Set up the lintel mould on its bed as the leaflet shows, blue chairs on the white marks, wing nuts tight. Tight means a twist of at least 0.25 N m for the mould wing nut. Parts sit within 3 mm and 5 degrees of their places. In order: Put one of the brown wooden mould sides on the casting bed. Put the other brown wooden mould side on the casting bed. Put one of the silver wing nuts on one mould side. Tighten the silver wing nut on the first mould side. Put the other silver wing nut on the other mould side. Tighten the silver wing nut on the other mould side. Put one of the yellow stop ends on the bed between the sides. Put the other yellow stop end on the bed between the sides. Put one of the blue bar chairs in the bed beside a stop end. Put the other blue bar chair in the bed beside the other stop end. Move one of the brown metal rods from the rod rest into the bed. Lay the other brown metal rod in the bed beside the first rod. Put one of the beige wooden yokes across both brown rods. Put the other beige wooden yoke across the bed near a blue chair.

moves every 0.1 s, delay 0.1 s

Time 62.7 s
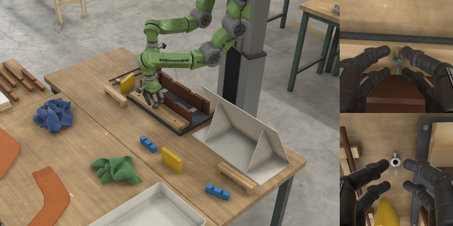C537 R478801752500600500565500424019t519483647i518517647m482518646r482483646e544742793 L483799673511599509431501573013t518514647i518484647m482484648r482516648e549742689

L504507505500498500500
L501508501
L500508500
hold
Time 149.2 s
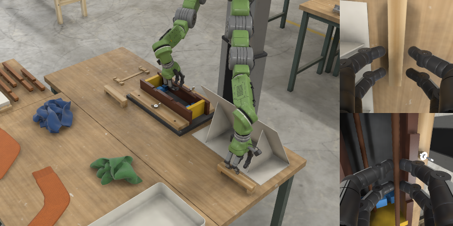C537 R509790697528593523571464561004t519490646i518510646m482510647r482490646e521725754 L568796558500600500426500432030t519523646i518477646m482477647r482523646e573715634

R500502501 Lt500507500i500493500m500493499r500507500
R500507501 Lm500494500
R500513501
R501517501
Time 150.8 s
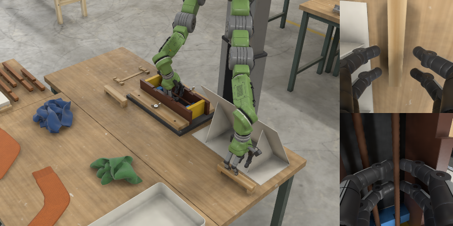C537 R509805697528593523571464561004t519490646i518510646m482510647r482490646e521730752 L568798558500600500426500432044t519530646i518470646m482470646r482530646e573715632

L501523501
L501519501
L500513502
L500506503
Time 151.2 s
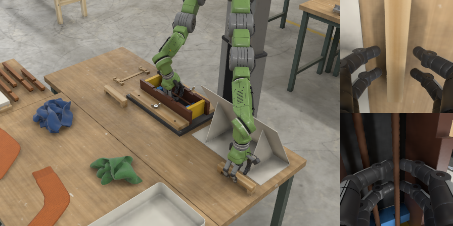C537 R509805697528593523571464561004t519490646i518510646m482510647r482490646e521730752 L568807558500600501426500432044t519530646i518470646m482470646r482530646e573712628

hold
hold
hold
hold
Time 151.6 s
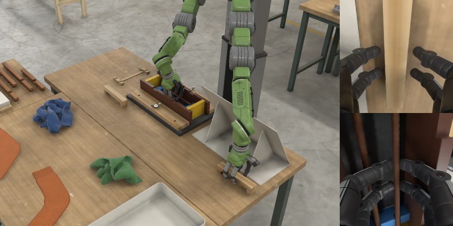C537 R509805697528593523571464561004t519490646i518510646m482510647r482490646e521730752 L568809558500600500426500432044t519530646i518470646m482470646r482530646e573711627

hold
hold
L501497503
hold
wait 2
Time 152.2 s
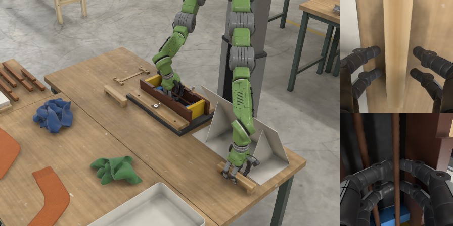C537 R509805697528593523571464561004t519490646i518510646m482510647r482490646e521730752 L568809558500600500426500432044t519530646i518470646m482470646r482530646e573712628

R500500501t500510496i500485493m500485494r500514494 L500498503t500498500i500502500m500503500r500498500
Rt500503499i500495498m500495498r500505498 Lt500492500i500508500m500508500r500492500
Rt500499500i500501500m500501500r500499500 Lt500494500i500505500m500505500r500495500
Rt500499500i500501500 Lt500494499i500510498m500510498r500490498
Rt500498500i500502500m500501500r500498500 Lt500499500i500501500m500502500r500499500
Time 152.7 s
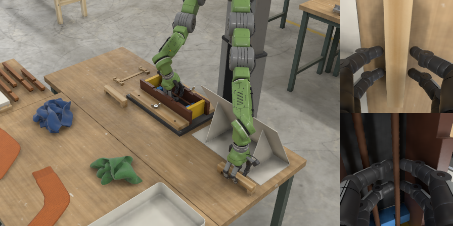C537 R509805697528593523571464561006t519489647i518511647m482512647r482489646e520730752 L568809558500600500426500432033t519525646i518475646m482475647r482525646e573712628

Ri500502500m500502500r500498500 Lt500496501i500504501m500504501r500496501
Rt500499499m500502499 Li500498501m500498501r500502501
Ri500502500r500498500 Lt500498500i500500501m500501500r500499500
Ri500502500r500497500 Lt500492496i500514495m500515494r500487495
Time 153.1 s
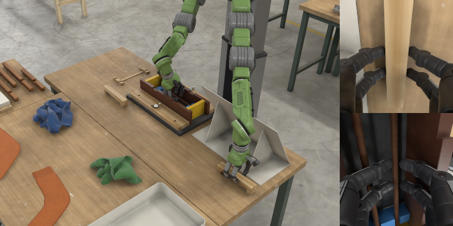C537 R509805696528593523571464561009t519487647i518512647m482512646r482488646e520730752 L568809558500600500426500432028t519522647i518477647m482477647r482523647e573712628

Rt500499500i500503500 Lt500484492i500526489m500527488r500474489
R501497502m500503501 L500496502t500479491i500531486m500532485r500470486
R501485501t500498500r500496500 L497483505500501500500t500479491i500530486r500469486e498516514
R500470501i500504501m500504502 L490470510500504500500i500530486m500531485r500469485
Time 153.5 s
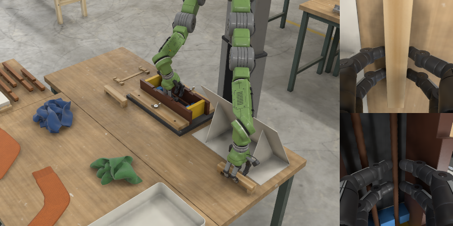C537 R509805697528593523571464561008t519488646i518512646m482512646r482487646e520730752 L568809558500600500426500432024t519520646i518480646m482480645r482520645e573712628

R497456501i500504500m500503501r500501500 L476465523500508500500
R491450499500500501500i500501500m500501500 L463467534500512500500
R473459493499500503500i500499500m500499499 L453472541500515500500
R454474487497500504500r500500501 L450477542501517500500
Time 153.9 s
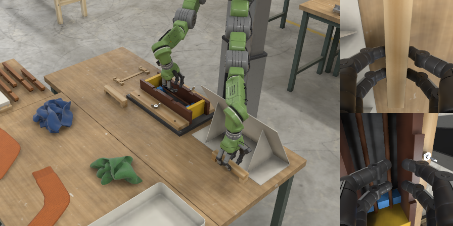C537 R506786696526594522571466561014t519486646i518516646m482515647r482486646e519722752 L556795568500600499418499443024t519520646i518480645m482481645r482520645e568727647

R444487483496501505500 L448481542501517500500
R441495484496501506500 L448483541501517500500
R441501491495501507500 L448482542502517500500
R441505499494501507500 L450481543502517500500
